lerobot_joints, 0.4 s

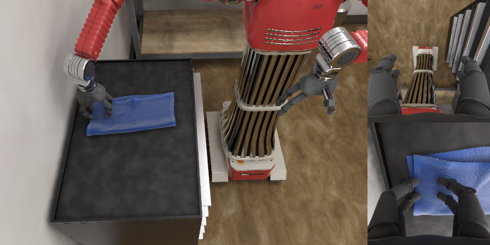R joints -14 103 -13 71 -68 67 62, 345 -736 25, 0 0 -100, -10 100 0, 35, tips 18 -26 146, 18 25 146, -18 26 147, -18 -26 146. L joints 100 7 -83 85 -82 98 -11, 468 -57 191, 0 0 -100, 0 -100 0, 126, tips 18 74 147, 18 -74 147, -18 -74 147, -18 74 147. Torso joints 510. Camera 983 -438 908, -55 1 -84, 3 100 0
{"right_j1.pos": -14.1, "right_j2.pos": 102.6, "right_j3.pos": -13.5, "right_j4.pos": 71.3, "right_j5.pos": -67.7, "right_j6.pos": 67.3, "right_j7.pos": 61.5, "right_grip.pos": 28, "right_thumb_x.pos": 18.4, "right_thumb_y.pos": -26.1, "right_thumb_z.pos": 146.4, "right_index_x.pos": 18.4, "right_index_y.pos": 25.4, "right_index_z.pos": 146.5, "right_middle_x.pos": -18.4, "right_middle_y.pos": 26.0, "right_middle_z.pos": 146.8, "right_ring_x.pos": -18.4, "right_ring_y.pos": -25.8, "right_ring_z.pos": 146.4, "left_j1.pos": 100.4, "left_j2.pos": 6.8, "left_j3.pos": -83.4, "left_j4.pos": 84.9, "left_j5.pos": -81.7, "left_j6.pos": 98.4, "left_j7.pos": -10.8, "left_grip.pos": 100, "left_thumb_x.pos": 18.4, "left_thumb_y.pos": 74.0, "left_thumb_z.pos": 146.6, "left_index_x.pos": 18.4, "left_index_y.pos": -74.0, "left_index_z.pos": 146.6, "left_middle_x.pos": -18.4, "left_middle_y.pos": -74.0, "left_middle_z.pos": 146.6, "left_ring_x.pos": -18.4, "left_ring_y.pos": 74.1, "left_ring_z.pos": 146.5, "t1.pos": 509.7}

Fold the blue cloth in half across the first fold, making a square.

{"right_j1.pos": -15.9, "right_j2.pos": 101.8, "right_j3.pos": -11.8, "right_j4.pos": 70.9, "right_j5.pos": -68.2, "right_j6.pos": 66.9, "right_j7.pos": 61.5, "right_grip.pos": 28, "right_thumb_x.pos": 18.4, "right_thumb_y.pos": -24.6, "right_thumb_z.pos": 146.4, "right_index_x.pos": 18.4, "right_index_y.pos": 24.4, "right_index_z.pos": 146.3, "right_middle_x.pos": -18.4, "right_middle_y.pos": 23.8, "right_middle_z.pos": 146.8, "right_ring_x.pos": -18.4, "right_ring_y.pos": -24.5, "right_ring_z.pos": 146.4, "left_j1.pos": 100.4, "left_j2.pos": 6.7, "left_j3.pos": -83.4, "left_j4.pos": 84.8, "left_j5.pos": -81.7, "left_j6.pos": 98.4, "left_j7.pos": -10.9, "left_grip.pos": 100, "left_thumb_x.pos": 18.4, "left_thumb_y.pos": 74.0, "left_thumb_z.pos": 146.6, "left_index_x.pos": 18.4, "left_index_y.pos": -74.0, "left_index_z.pos": 146.6, "left_middle_x.pos": -18.4, "left_middle_y.pos": -74.0, "left_middle_z.pos": 146.6, "left_ring_x.pos": -18.4, "left_ring_y.pos": 74.1, "left_ring_z.pos": 146.5, "t1.pos": 509.6}
